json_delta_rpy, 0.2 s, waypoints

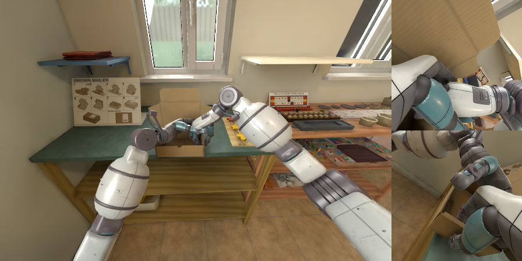R 790 -63 38, 5 -1 -100, 3 100 -1, 8, tips 21 42 154, 30 69 155, 6 72 154. L 790 -60 130, -4 -100 -5, -97 3 25, 116, tips 21 10 153, 30 -126 155, 6 -126 154. Base. Head -3 33. Camera 269 -5 444, 84 -5 -54, -5 -100 0

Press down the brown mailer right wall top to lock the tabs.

{"right": {"position": {"x": -0.4, "y": 0.6, "z": -0.3}, "rotation": {"roll": 0.0, "pitch": 0.1, "yaw": 0.0}, "grip": 0.00, "thumb": {"thumb_x": 0.4, "thumb_y": 8.9, "thumb_z": -2.6}, "index": {"index_x": 0.0, "index_y": -5.0, "index_z": -1.7}, "middle": {"middle_x": 0.0, "middle_y": -3.0, "middle_z": -1.1}}, "left": {"position": {"x": 0.0, "y": 0.4, "z": -1.0}, "thumb": {"thumb_x": 0.0, "thumb_y": 0.1, "thumb_z": 0.3}, "index": {"index_x": -0.1, "index_y": 0.0, "index_z": 0.0}, "middle": {"middle_x": 0.0, "middle_y": -0.2, "middle_z": 0.0}}, "base": {"forward": 0.2, "left": 0.2, "turn_left": 0.0}, "head": {"pan": 0.1, "tilt": 0.2}}
